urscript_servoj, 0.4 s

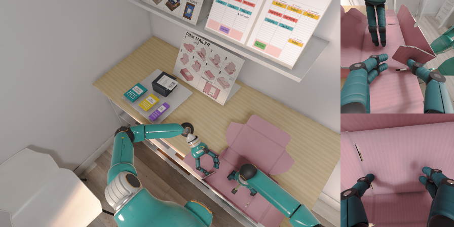R joints 82 38 -77 102 69 -81 -5, 434 -48 18, 8 0 -100, 4 100 0, 102, tips 0 -60 145, 12 61 145, -12 57 147. L joints 47 59 -47 100 116 -60 14, 398 109 50, -18 -79 -59, -98 21 1, 41, tips 0 30 146, 12 -28 147, -12 -28 146. Torso joints 460. Base. Camera 33 -82 1190, 36 42 -84, 66 -75 -9
servoj([1.4236, 0.6658, -1.3458, 1.7813, 1.2016, -1.4204, -0.0947]) # right
rq_move(50) # right
set_thumb([0.000, -0.060, 0.145]) # right
set_index([0.012, 0.061, 0.145]) # right
set_middle([-0.012, 0.057, 0.147]) # right
servoj([0.8168, 1.0317, -0.8169, 1.7371, 2.0275, -1.0523, 0.2493]) # left
rq_move(173) # left
set_thumb([0.000, 0.030, 0.146]) # left
set_index([0.012, -0.028, 0.147]) # left
set_middle([-0.012, -0.028, 0.146]) # left
set_torso([0.460])
set_base([0.000, 0.000, 0.0000])

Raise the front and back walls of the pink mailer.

servoj([1.4162, 0.6502, -1.3684, 1.7636, 1.1822, -1.4197, -0.0974]) # right
rq_move(55) # right
set_thumb([0.000, -0.057, 0.146]) # right
set_index([0.012, 0.059, 0.146]) # right
set_middle([-0.012, 0.058, 0.147]) # right
servoj([0.9068, 0.9752, -0.9240, 1.8419, 1.8461, -1.0144, 0.4381]) # left
rq_move(174) # left
set_thumb([0.000, 0.028, 0.146]) # left
set_index([0.012, -0.027, 0.147]) # left
set_torso([0.459])
